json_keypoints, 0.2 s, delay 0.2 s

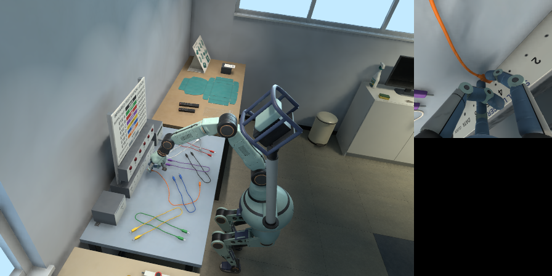R 616 33 44, 41 6 -91, 90 15 41, 18, tips 0 27 105, 14 5 145, -9 1 143. Base. Camera 212 1174 1236, 6 -79 -61, -98 -16 10
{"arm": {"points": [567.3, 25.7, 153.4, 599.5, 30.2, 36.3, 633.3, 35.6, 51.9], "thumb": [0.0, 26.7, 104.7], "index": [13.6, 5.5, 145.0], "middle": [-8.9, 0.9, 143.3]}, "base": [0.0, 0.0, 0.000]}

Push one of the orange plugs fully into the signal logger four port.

{"arm": {"points": [573.4, 27.2, 146.9, 613.5, 32.7, 33.3, 633.7, 36.0, 42.8], "thumb": [0.0, 26.6, 104.7], "index": [2.0, 1.7, 139.3], "middle": [1.2, 1.1, 139.2]}}
